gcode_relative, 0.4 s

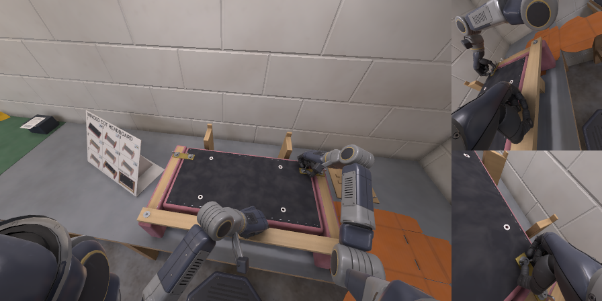R 588 -262 160, 0 0 -100, 86 50 0, 9, tips 18 29 106, 18 63 108, 6 44 74, -10 40 66, -21 39 59. L 293 -54 159, 1 -3 -100, -49 87 -4, 0, tips 18 -40 103, 20 -53 104, 6 -44 72, -10 -41 65, -21 -40 58. Base. Camera 109 11 769, 66 10 -74, 16 -99 0

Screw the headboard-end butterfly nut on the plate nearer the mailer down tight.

T1 G91 G1 X-0.7 Y-0.4 Z-0.5 A0.0 B0.0 C-14.5 S3.6
T1 M100 (thumb) 0.6 3.2 -1.8
T1 M100 (index) 1.8 -5.5 -1.7
T1 M100 (middle) 0.1 -0.9 -1.6
T1 M100 (ring) 0.1 0.1 -2.7
T1 M100 (little) -0.3 0.0 -1.4
